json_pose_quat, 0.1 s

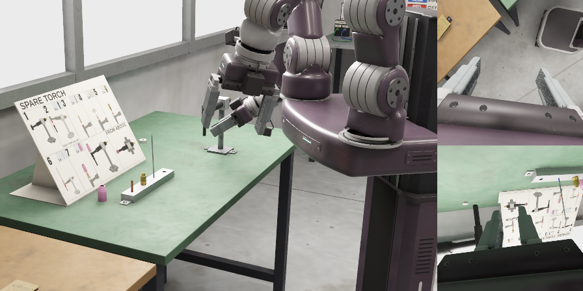R 230 -460 914, 76 -29 -57, 36 93 0, 28. L 369 248 1137, 17 -23 -96, -98 -3 -17, 94. Base. Camera 662 1321 1445, -23 -93 -30, -97 23 3
{"right": {"position": [0.230, -0.460, 0.914], "rotation": [0.453, 0.161, 0.873, -0.084], "gripper": 0.028}, "left": {"position": [0.369, 0.248, 1.137], "rotation": [0.020, 0.702, -0.697, 0.144], "gripper": 0.094}, "base": [0.000, 0.000, 0.000]}

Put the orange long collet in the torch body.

{"right": {"position": [0.269, -0.417, 0.911], "rotation": [0.437, 0.187, 0.874, -0.095]}, "left": {"position": [0.370, 0.248, 1.137]}}
